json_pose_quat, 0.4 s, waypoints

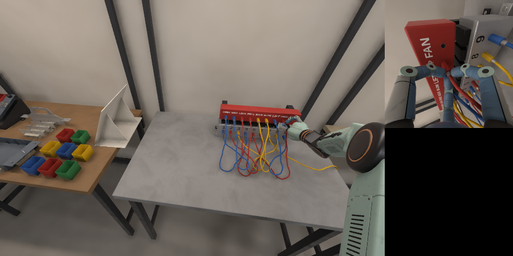R 763 -169 1030, 91 23 -34, -41 50 -76, 9, tips 0 -15 131, 12 7 133, -8 4 131. Base. Camera 54 222 1565, 75 11 -66, 14 -99 0
{"arm": {"position": [0.763, -0.169, 1.030], "rotation": [0.541, -0.461, 0.675, -0.197], "gripper": 0.009, "thumb": [0.000, -0.015, 0.131], "index": [0.012, 0.007, 0.133], "middle": [-0.008, 0.004, 0.131]}, "base": [0.000, 0.000, 0.000]}

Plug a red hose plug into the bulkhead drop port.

{"arm": {"position": [0.762, -0.165, 1.027], "gripper": 0.010, "thumb": [0.000, -0.018, 0.132], "index": [0.013, 0.008, 0.131], "middle": [-0.013, 0.007, 0.131]}}
